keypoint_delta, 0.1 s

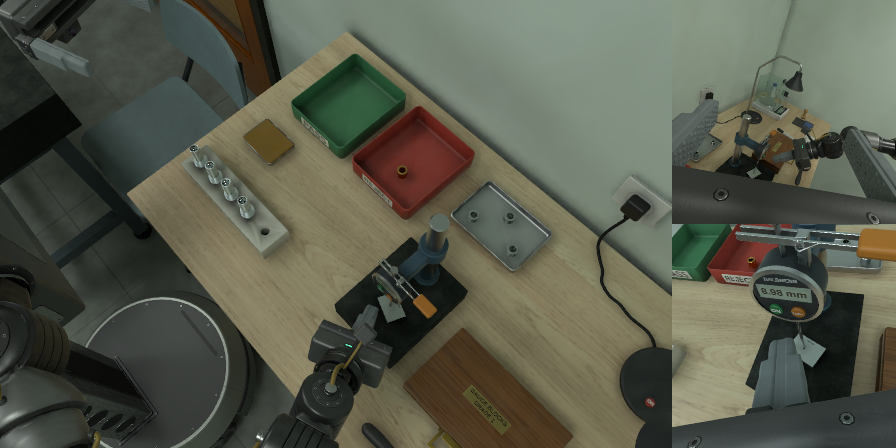R 0 887 238, 32 57 75, 92 0 -40, 0. L -298 507 488, 89 7 -45, -44 -9 -89, 110. Camera 1063, -6 91 41, 100 6 0

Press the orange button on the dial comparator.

R512499510 L500500500
